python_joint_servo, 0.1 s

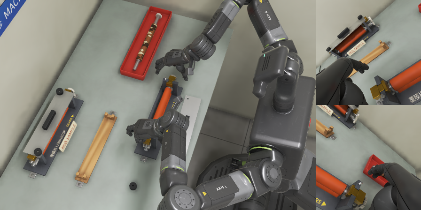R joints 130 46 -112 128 -111 72 -94, 467 -148 116, 0 0 -100, 100 0 0, 96, tips 15 -12 123, 24 106 124, 6 106 125, -10 41 66, -22 39 60. L joints 133 45 -115 127 70 -70 86, 467 149 117, 0 0 -100, -100 0 0, 96, tips 15 12 123, 23 -106 124, 6 -106 125, -10 -40 66, -21 -40 60. Torso joints 180. Base. Camera 219 784 1456, 16 -49 -85, -95 -33 1
right.servo_j([2.274, 0.803, -1.955, 2.228, -1.932, 1.261, -1.642])
right.gripper.move(0.096)
right.move_thumb(0.015, -0.012, 0.123)
right.move_index(0.024, 0.106, 0.124)
right.move_middle(0.006, 0.106, 0.125)
right.move_ring(-0.010, 0.041, 0.066)
right.move_little(-0.022, 0.039, 0.060)
left.servo_j([2.324, 0.792, -2.011, 2.224, 1.229, -1.221, 1.502])
left.gripper.move(0.096)
left.move_thumb(0.015, 0.012, 0.123)
left.move_index(0.023, -0.106, 0.124)
left.move_middle(0.006, -0.106, 0.125)
left.move_ring(-0.010, -0.040, 0.066)
left.move_little(-0.021, -0.040, 0.060)
torso.move(0.180)
base.move(0.000, 0.000, 0.000)

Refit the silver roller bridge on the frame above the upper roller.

right.servo_j([2.282, 0.792, -1.946, 2.233, -1.918, 1.271, -1.632])
right.gripper.move(0.093)
right.move_thumb(0.015, -0.003, 0.125)
right.move_index(0.024, 0.097, 0.126)
right.move_middle(0.006, 0.101, 0.125)
right.move_little(-0.021, 0.039, 0.060)
left.servo_j([2.322, 0.813, -2.017, 2.230, 1.220, -1.217, 1.489])
left.gripper.move(0.095)
left.move_thumb(0.015, 0.003, 0.124)
left.move_index(0.024, -0.102, 0.125)
left.move_middle(0.006, -0.102, 0.125)
left.move_little(-0.021, -0.040, 0.059)
